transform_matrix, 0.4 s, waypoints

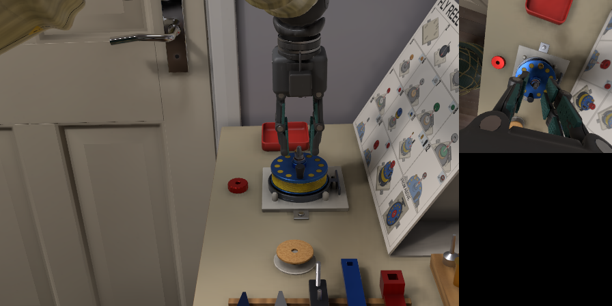R 811 105 98, 0 0 -100, 96 -29 0, 34. Camera 522 -711 548, 18 86 -48, 97 -24 -6
matrix: 0.293 0.956 0.002 0.811 0.956 -0.293 0.001 0.105 0.001 0.001 -1.000 0.098; gripper: 0.034

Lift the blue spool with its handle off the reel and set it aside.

matrix: 0.293 0.956 0.001 0.811 0.956 -0.293 0.000 0.104 0.001 0.001 -1.000 0.066
